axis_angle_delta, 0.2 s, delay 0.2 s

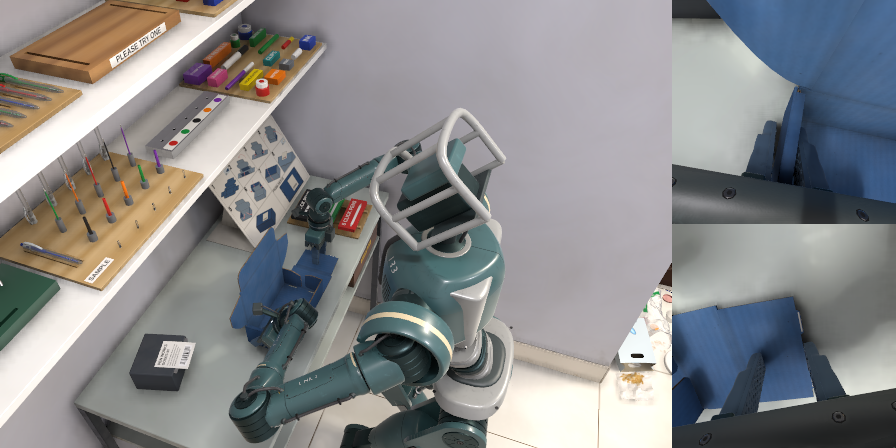R 424 -239 771, 0 8 -100, -1 -100 -8, 41. L 457 108 780, 65 3 -76, 0 -100 -3, 17. Base. Camera -53 819 1984, 27 -68 -68, -93 -36 -1

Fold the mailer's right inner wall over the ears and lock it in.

right position: 0.1 1.5 3.0; rotation: 0.98 -0.03 0.21 0.5; gripper: 4.0
left position: 0.2 0.1 -1.1; rotation: 0.20 -0.95 0.25 1.5
base: 0.0 0.0 0.0
